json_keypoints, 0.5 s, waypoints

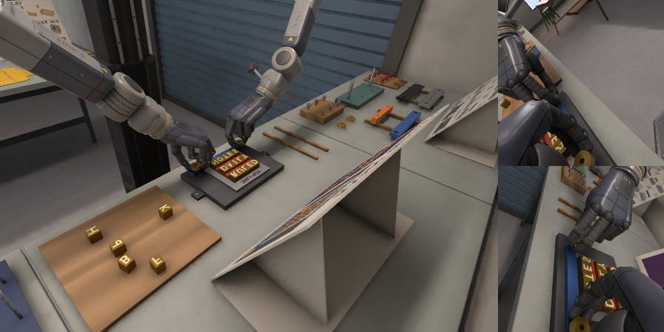R 308 -81 891, 2 9 -100, 39 92 9, 16, tips 15 32 124, 23 61 125, 6 65 125, -10 42 56, -22 41 51. L 312 77 892, -3 -8 -100, 21 97 -9, 16, tips 16 -31 124, 24 -61 125, 6 -64 125, -10 -41 57, -22 -41 51. Base. Camera 771 -430 1305, -51 62 -59, 75 66 5
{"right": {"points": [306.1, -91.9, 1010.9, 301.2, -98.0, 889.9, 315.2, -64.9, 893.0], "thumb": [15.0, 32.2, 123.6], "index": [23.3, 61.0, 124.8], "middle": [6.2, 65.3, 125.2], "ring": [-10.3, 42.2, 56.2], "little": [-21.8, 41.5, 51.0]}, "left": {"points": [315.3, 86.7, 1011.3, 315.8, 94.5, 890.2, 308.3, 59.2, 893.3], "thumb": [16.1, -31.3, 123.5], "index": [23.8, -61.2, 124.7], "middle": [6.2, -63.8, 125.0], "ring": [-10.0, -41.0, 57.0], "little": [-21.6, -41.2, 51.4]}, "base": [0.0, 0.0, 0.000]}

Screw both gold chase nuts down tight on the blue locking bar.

{"right": {"points": [301.3, -87.7, 1011.9, 300.2, -87.0, 891.5, 316.4, -73.3, 893.3], "thumb": [16.1, 40.5, 121.7], "index": [22.5, 58.2, 123.9], "middle": [6.2, 56.8, 122.4], "ring": [-10.7, 42.6, 55.9], "little": [-21.1, 40.6, 51.7]}, "left": {"points": [322.9, 83.3, 1010.9, 322.9, 83.0, 890.4, 309.4, 66.1, 892.4], "thumb": [12.1, -38.3, 121.5], "index": [23.0, -58.3, 123.2], "middle": [6.0, -58.8, 123.2], "ring": [-10.0, -43.7, 55.3], "little": [-21.3, -41.3, 51.1]}, "base": [0.1, 0.0, 0.000]}
